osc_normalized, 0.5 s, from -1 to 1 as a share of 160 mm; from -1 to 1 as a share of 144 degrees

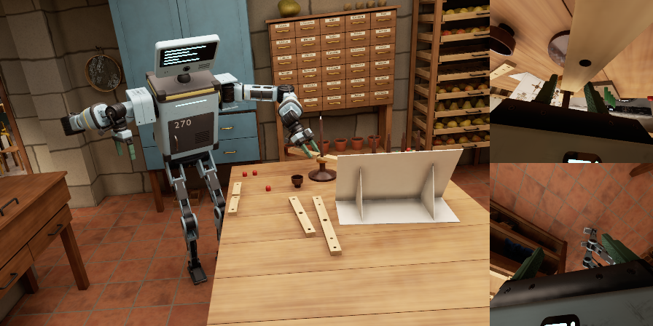R 313 -394 1027, 0 0 -100, -94 -34 0, 110. L 623 436 910, 62 21 -76, -31 95 1, 52. Base. Camera 2061 -545 1567, -86 37 -36, 43 90 -11

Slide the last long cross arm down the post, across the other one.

[0.000, 0.000, 0.000, 0.000, 0.000, 0.000, -1.00, -0.053, -0.013, 0.136, 0.000, 0.000, 0.003, 0.06, 0.000, 0.000, 0.000]
